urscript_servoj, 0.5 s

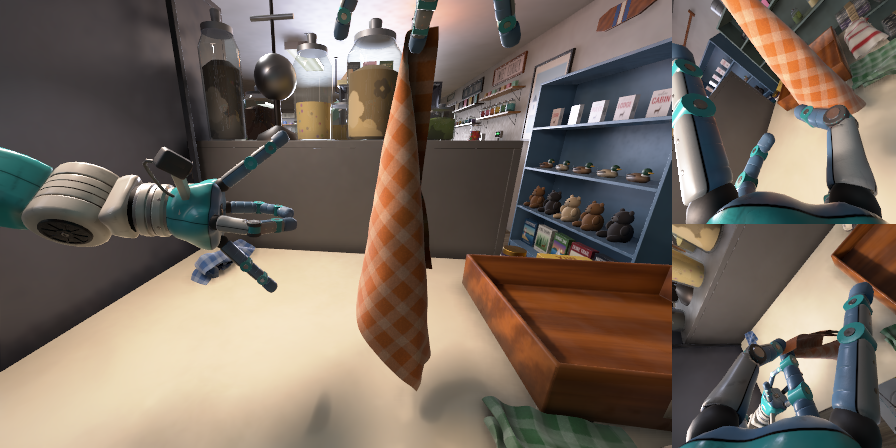R joints 107 37 -67 109 66 -93 -83, 476 -20 416, 73 6 -68, -69 8 -72, 0, tips 0 -6 125, 83 0 119, 0 2 126, -75 0 122. L joints 60 68 -81 110 -144 -19 -53, 478 125 224, 36 -92 -13, -93 -37 0, 34, tips 0 24 123, 96 0 109, 0 -24 123, -96 0 109. Torso joints 527. Base. Head 9 17. Camera 169 14 317, 94 14 -30, 15 -99 0
servoj([1.8684, 0.6449, -1.1781, 1.9080, 1.1575, -1.6312, -1.4446]) # right
rq_move(255) # right
set_thumb([0.000, -0.006, 0.125]) # right
set_index([0.083, 0.000, 0.119]) # right
set_middle([0.000, 0.002, 0.126]) # right
set_ring([-0.075, 0.000, 0.122]) # right
servoj([1.0469, 1.1924, -1.4195, 1.9120, -2.5107, -0.3346, -0.9225]) # left
rq_move(185) # left
set_thumb([0.000, 0.024, 0.123]) # left
set_index([0.096, 0.000, 0.109]) # left
set_middle([0.000, -0.024, 0.123]) # left
set_ring([-0.096, 0.000, 0.109]) # left
set_torso([0.527])
set_base([0.000, 0.000, 0.0000])
set_head([0.1501, 0.2992])

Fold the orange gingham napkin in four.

servoj([1.8506, 0.7174, -1.1866, 2.0204, 1.0968, -1.5247, -1.6483]) # right
set_thumb([0.000, 0.013, 0.113]) # right
set_index([0.084, 0.000, 0.118]) # right
set_middle([0.000, -0.025, 0.110]) # right
servoj([1.1304, 1.1840, -1.5290, 1.8599, -2.5183, -0.4411, -0.9001]) # left
rq_move(186) # left
set_torso([0.526])
set_base([0.000, 0.000, 0.0001])
